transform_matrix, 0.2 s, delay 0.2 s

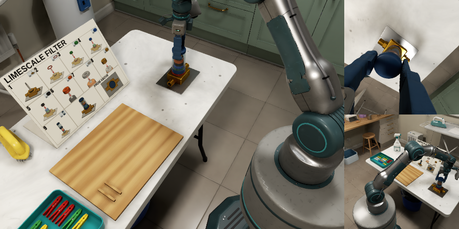R 674 -83 143, 1 0 -100, 60 -80 1, 57. Base. Camera -48 597 876, 49 -43 -76, -66 -75 0
matrix: 0.799 0.602 0.013 0.674 0.602 -0.799 0.000 -0.083 0.010 0.008 -1.000 0.143; gripper: 0.057
base: 0.000 0.000 0.000

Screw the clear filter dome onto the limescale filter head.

matrix: 0.999 0.049 -0.002 0.658 0.050 -0.999 0.009 -0.089 -0.001 -0.009 -1.000 0.143; gripper: 0.049
